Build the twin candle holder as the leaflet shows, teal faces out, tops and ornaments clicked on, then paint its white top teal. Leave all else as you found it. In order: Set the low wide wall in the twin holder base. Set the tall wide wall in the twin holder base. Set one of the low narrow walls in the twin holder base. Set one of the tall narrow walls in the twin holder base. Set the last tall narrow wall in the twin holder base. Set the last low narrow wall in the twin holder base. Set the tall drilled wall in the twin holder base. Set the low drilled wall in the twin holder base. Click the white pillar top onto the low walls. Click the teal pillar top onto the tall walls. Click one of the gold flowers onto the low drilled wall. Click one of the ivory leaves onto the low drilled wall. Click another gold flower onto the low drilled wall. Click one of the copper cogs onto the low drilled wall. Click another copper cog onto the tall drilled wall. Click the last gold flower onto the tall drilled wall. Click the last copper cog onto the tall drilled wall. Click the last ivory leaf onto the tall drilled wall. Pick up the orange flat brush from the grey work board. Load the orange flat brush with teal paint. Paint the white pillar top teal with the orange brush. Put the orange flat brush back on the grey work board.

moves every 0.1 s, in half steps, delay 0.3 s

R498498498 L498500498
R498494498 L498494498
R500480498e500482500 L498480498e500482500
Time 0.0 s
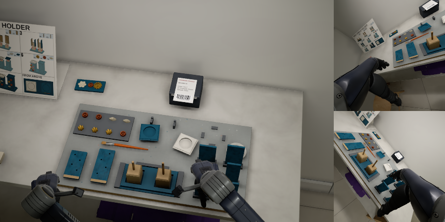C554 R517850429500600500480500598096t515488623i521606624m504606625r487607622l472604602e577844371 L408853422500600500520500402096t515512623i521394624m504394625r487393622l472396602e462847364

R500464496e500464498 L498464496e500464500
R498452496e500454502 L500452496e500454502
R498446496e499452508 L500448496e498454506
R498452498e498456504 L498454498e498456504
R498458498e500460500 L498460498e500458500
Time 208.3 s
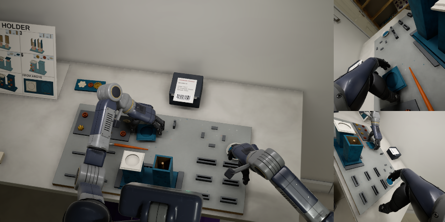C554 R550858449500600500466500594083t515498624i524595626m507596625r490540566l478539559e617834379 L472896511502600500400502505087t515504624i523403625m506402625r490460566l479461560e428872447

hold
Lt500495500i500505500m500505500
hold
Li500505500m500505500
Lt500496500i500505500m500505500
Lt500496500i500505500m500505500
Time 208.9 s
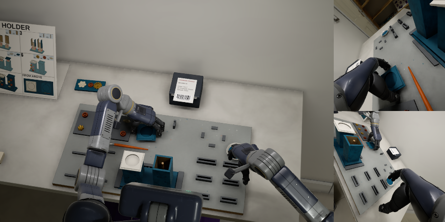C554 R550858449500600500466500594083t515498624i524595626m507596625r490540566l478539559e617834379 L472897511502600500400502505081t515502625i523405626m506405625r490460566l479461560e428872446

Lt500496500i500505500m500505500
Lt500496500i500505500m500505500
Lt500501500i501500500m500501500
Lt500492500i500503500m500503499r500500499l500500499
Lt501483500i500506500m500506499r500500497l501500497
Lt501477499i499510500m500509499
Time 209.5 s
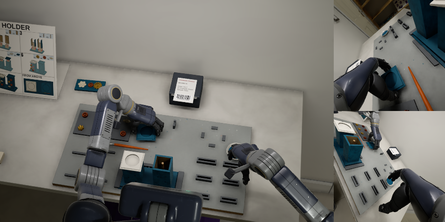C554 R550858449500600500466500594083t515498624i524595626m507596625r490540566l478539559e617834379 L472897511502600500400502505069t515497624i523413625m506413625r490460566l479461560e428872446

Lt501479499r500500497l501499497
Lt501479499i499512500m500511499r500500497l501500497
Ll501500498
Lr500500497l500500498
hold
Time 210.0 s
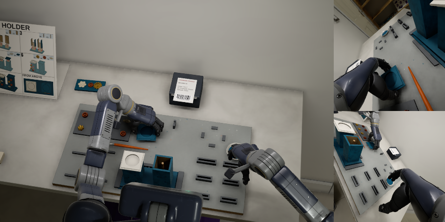C554 R550858449500600500466500594083t515498624i524595626m507596625r490540566l478539559e617834379 L472897511502600500400502505066t515494625i524413625m506412625r490460563l479460556e428872446

Lr500499497l500500498
Ll501502500
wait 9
L500480498
L500462498
L500458498
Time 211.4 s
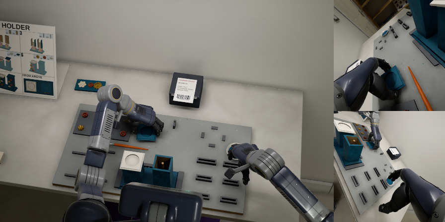C554 R550858449500600500466500594083t515498624i524595626m507596625r490540566l478539559e617834379 L472897511502600500400502505066t515494625i524413626m507413625r490459558l479462554e428872446

L498464498
L498478500
L500492498
hold
hold
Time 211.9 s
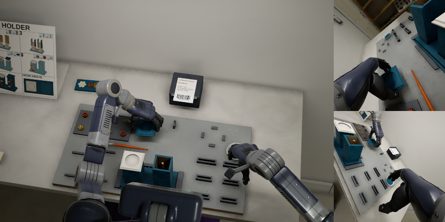C554 R550858449500600500466500594083t515498624i524595626m507596625r490540566l478539559e617834379 L472889511502600500400502505066t515494625i524413626m507413625r490459558l479462554e428869448

hold
L500476492e493490505
L504452481500502498500
L511436461500506498500
L515428442498506498500e492494501
L521430427498506500500e475492499
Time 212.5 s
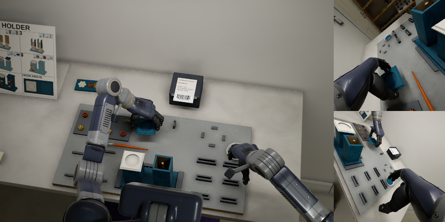C554 R550858449500600500466500594083t515498624i524595626m507596625r490540566l478539559e617834379 L472885510503600500400502505066t515494625i524413626m507413625r490459558l479462554e428868449

L523436418500506500500e463488497
L526444412500506498500e456486496
L526448410498506498500e455478498
L527454407498508498500e455472500
L529460405498508498500e455466500
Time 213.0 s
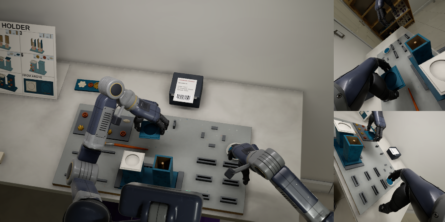C554 R550858449500600500466500594083t515498624i524595626m507596625r490540566l478539559e617834379 L478867492503600500401503511066t515494625i524413626m507413625r490459558l479462554e422866448

L527468407496506499500e461468499
L524476414498504498500e467470498
L520494433e477488494
L514512455498500498500
L506520478
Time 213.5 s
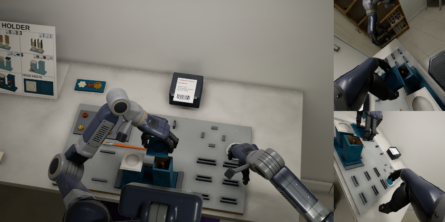C554 R550858449500600500466500594083t515498624i524595626m507596625r490540566l478539559e617834379 L486857467503600499402504517066t515494625i524413626m507413625r490459558l479462554e411859448

L501520494
hold
L500502498
hold
hold
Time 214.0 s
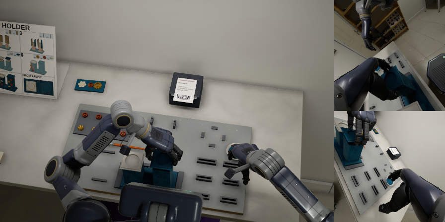C554 R550858449500600500466500594083t515498624i524595626m507596625r490540566l478539559e617834379 L489860459504600498402504517066t515494625i524413626m507413625r490459558l479462554e408860446

L498504498
L498508498
L498510498
L498508498
L500508498
L500508498
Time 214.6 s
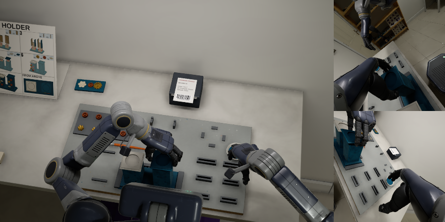C554 R550858449500600500466500594083t515498624i524595626m507596625r490540566l478539559e617834379 L489862459504600498402504517066t515494625i524413626m507413625r490459558l479462554e407861445

hold
hold
L500500498
hold
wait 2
Lt500489500i500506500m500505500
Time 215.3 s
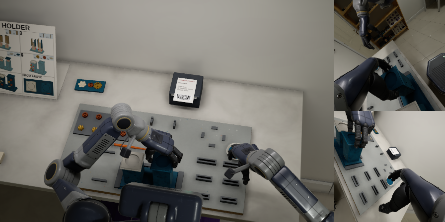C554 R550858449500600500466500594083t515498624i524595626m507596625r490540566l478539559e617834379 L489864459504600498402504517066t515495625i524413626m507413625r490459558l479462554e407863444

Lt500499500i500501500m500501500
Lt500501500i500498500m500499500
Lt500502500i500497500m500497500
Lt500503500i500496500m500496500
Lt500503500i500496500m500496500
Li500497500m500496500r500500501l500500501
Li500498500r500501504l500500502
L498494498500500502500l500499504
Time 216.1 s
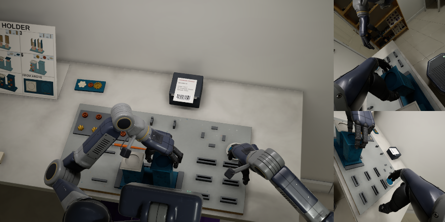C554 R550858449500600500466500594083t515498624i524595626m507596625r490540566l478539559e617834379 L489864459504600498402504517074t515499624i524409626m507409626r490459558l479462554e407863444

L498484498501500504500i500499500r500501503
L500478498503500504500r500500502l500499503
L500478498503500506500r500500502
L500484498r500500502
Lr500500502
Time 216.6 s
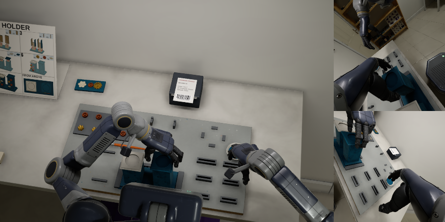C554 R550858449500600500466500594083t515498624i524595626m507596625r490540566l478539559e617834379 L488862459502600499402503517079t515500624i524407626m507406626r490460562l479462558e408861446

Ll500500501
Lr500499501
Lr500499501
L500498498t500492500i500507500m500508500
Lt500488500i500511500m500512500
Lt500488500i500511500m500512500
Lt500489500i500511500m500511500
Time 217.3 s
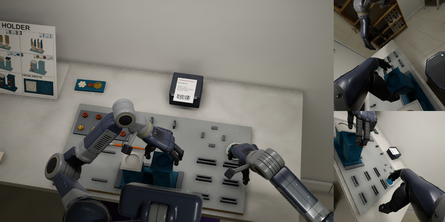C554 R550858449500600500466500594083t515498624i524595626m507596625r490540566l478539559e617834379 L488859459500600500401500517078t515500624i524407626m507406626r491460566l478461560e409858448

Lt500497500i500505500m500505500
Lt500498500i500505500m500504500
Lt500497500
hold
Lt500490499i499506499m500506499r500500499l500500499
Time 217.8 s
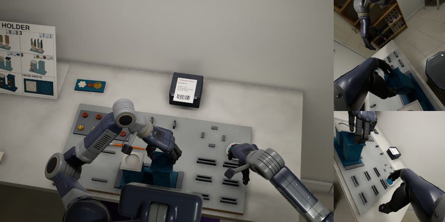C554 R550858449500600500466500594083t515498624i524595626m507596625r490540566l478539559e617834379 L488859459500600500401500517048t515486625i524422626m507422626r491460566l478461560e409857448

Lt500499500i500501500m500501500r499500500l501500500
L498502498i500499500
L498508498m500497500r500500501
L498510498
L500510498
L500512498
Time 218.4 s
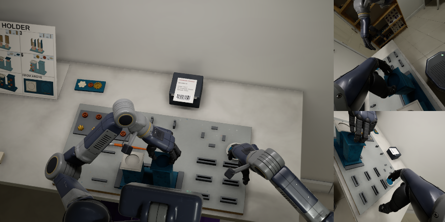C554 R550858449500600500466500594083t515498624i524595626m507596625r490540566l478539559e617834379 L488859459500600500401500517040t515481624i524426626m507426625r490460566l479461560e409858448

L500516498t500499500
L498520498
L498522498
L498524498t501497500
Lt501496500
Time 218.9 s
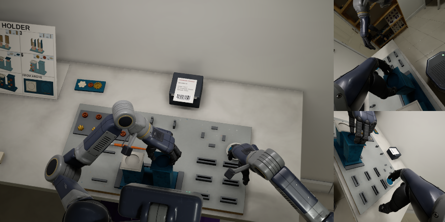C554 R550858448500600500466500594083t515498624i524595626m507596625r490540566l478539559e617834379 L489860459501600500401501517044t515484625i524425625m507425625r490460566l479461560e408859447

Lm499499501
Li500499501
L500522500501502504500t502495500
Li500498501
Lt502494500m500498502
L498518498
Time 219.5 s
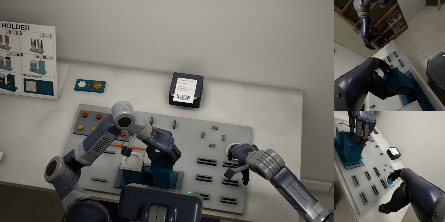C554 R550858448500600500466500594083t515498624i524595626m507596625r490540566l478539559e617834379 L488861459502600500401502517044t514484624i523425625m506425625r490460566l479461560e408860446

L498510498t502493499
L500502498t502493499m500498501
L500492498i500498500e499486506
L500490498e499484506
L499492496t499501500i500501500
Lt499504501m500501500
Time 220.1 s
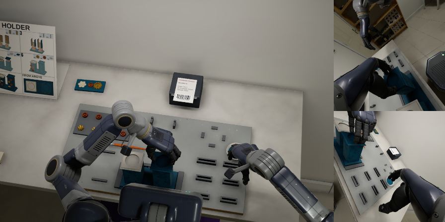C554 R550858449500600500466500594083t515498624i524595626m507596625r490540566l478539559e617834379 L488860459501600500402501518043t516482624i524424626m506424626r490460566l479461560e408859447

Lm500501499
hold
Lt499509500i500493500m500493500
Lt500516500i500484500m500484500
Lt500519500i500482500m500482500
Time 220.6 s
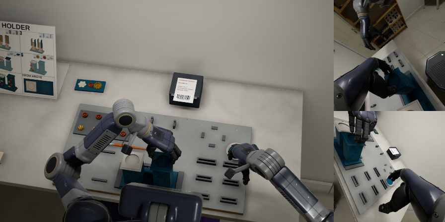C554 R550858449500600500466500594083t515498624i524595626m507596625r490540566l478539559e617834379 L488859459500600500402500518042t515482625i523424626m506424626r490460566l479461560e408857448

hold
Li500495499
hold
L500504498
L500512498
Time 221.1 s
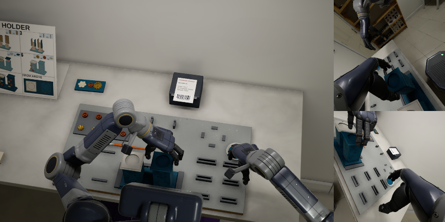C554 R550858449500600500466500594083t515498624i524595626m507596625r490540566l478539559e617834379 L488859459500600500402500518081t515501625i524405626m506405625r490460566l479461560e408857448

L498520498
L498522498
L500516498
hold
hold
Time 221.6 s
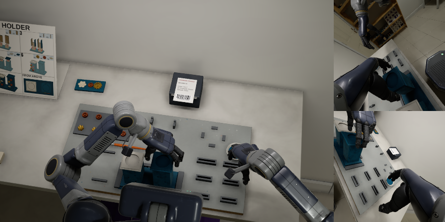C554 R550858449500600500466500594083t515498624i524595626m507596625r490540566l478539559e617834379 L488862459500600500402500517082t515502625i524405625m506405625r490460566l479461560e408859447

hold
Lt500496500i500506500m500505500
hold
Li500506500m500505500
Lt500497500i500506500m500505500
Lt500497500i500506500m500505500
Lt500497500i500501501m500505500
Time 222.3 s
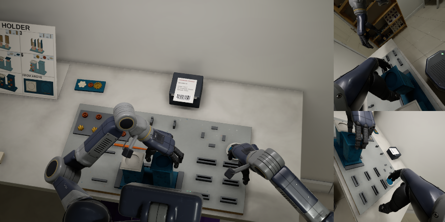C554 R550858449500600500466500594083t515498624i524595626m507596625r490540566l478539559e617834379 L488864459500600500402500518075t515499625i524409625m506408625r490460566l479461560e408860446

Lt500499500i500502500m500501500
Lt500492500i500505500m500503499r500500498l500499498
Lt500485500i499509500m500507499r500500497l500500497
Lt500483500i499510500m500508499
Lt500483500i499511500m500509499r500500497l501500497
Lm500509499r500500497
Ll501499497
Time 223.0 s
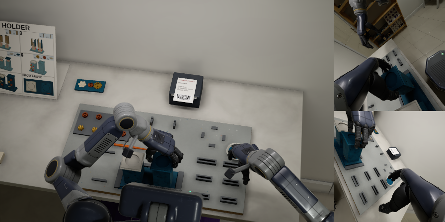C554 R550858449500600500466500594083t515498624i524595626m507596625r490540566l478539559e617834379 L489864459500600500402500518067t515496625i524413625m506413625r490460564l479461558e408861446

Lr500500497
hold
L498498498t501483499r499499497l500500498
L498496498
L498494498
L498492498r500499498l500499499
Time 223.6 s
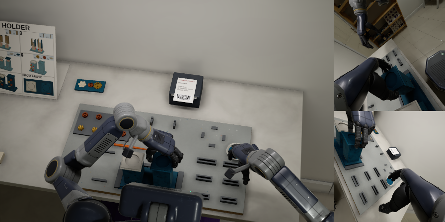C554 R550858449500600500466500594083t515498624i524595626m507596625r490540566l478539559e617834379 L489864459500600500402500517067t515495625i523414625m506413625r491460559l479460554e408860446

hold
hold
Lr500499499l500499499
hold
hold
L498498498
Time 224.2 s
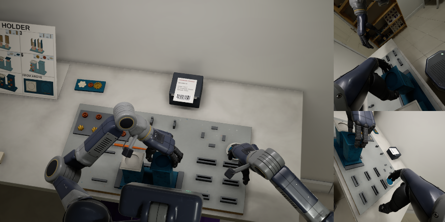C554 R550858449500600500466500594083t515498624i524595626m507596625r490540566l478539559e617834379 L488863459500600500402500518067t516495625i524413626m506413625r490458556l478459551e408860446

L498502498
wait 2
L498500498
hold
Lt500487500i500508500m500507499
Lt500496500i500503500m500502500
Lt500501500i500499500m500499500
Lt500502500i500498500m500498500
Lt500503500i500497500m500497500
Lt500504500i500496500m500496500
Lt500504500i500494500m500494500r500500503l500501504
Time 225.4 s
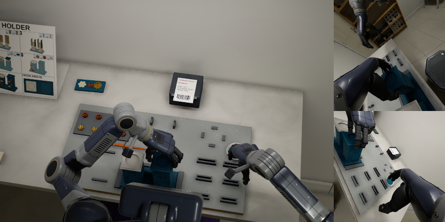C554 R550858449500600500466500594083t515498624i524595626m507596625r490540566l478539559e617834379 L488864459500600500402500517070t515497624i524412625m506412625r490458556l478458551e408861446

Lr500501504l500501503
Lr500502507l501502506
Lr500500504l500501503
L500496498r500500504l500500503
L500482498r500500502l500500502
L500466498r500500502
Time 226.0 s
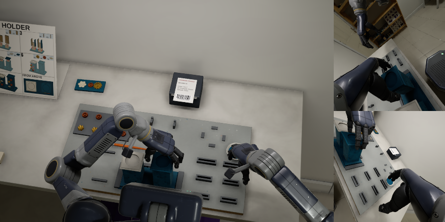C554 R550858449500600500466500594083t515498624i524595626m507596625r490540566l478539559e617834379 L488864459500600500402500518082t515502624i524405626m506405625r490459560l478460555e408861446

L498462498r500500502
L498466498l501500501
L500480498r500501501
Lr500501501
hold
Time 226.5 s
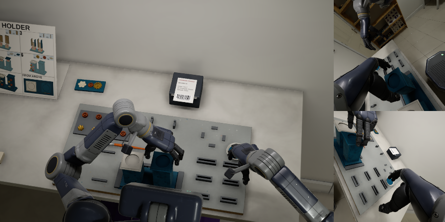C554 R550858449500600500466500594083t515498624i524595626m507596625r490540566l478539559e617834379 L488858459500600500402500518082t515502624i524405626m506405625r490459565l478460558e409857448

hold
B498503500
B491511500
L495498497 B481523501
B472534501
B466540501
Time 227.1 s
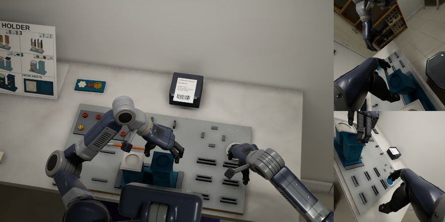C554 R549858449500600500466500594083t515498624i524595626m507596625r490540566l478539559e617834379 L488856459500600500402500518082t515502624i524405626m506405625r490460566l479460559e409855449

B464543501
B466541502
B470535501
B478526501
B488515500
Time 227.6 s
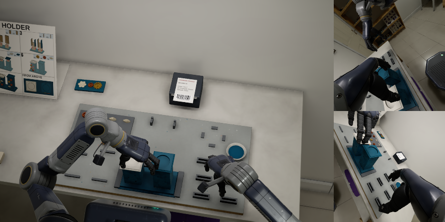C554 R527858436500600500465500594083t515498624i524595626m507596625r490540566l478539559e596834368 L466855447500600500401500517082t515502624i524405626m506405625r490460566l479460559e388855437

hold
hold
hold
hold
hold
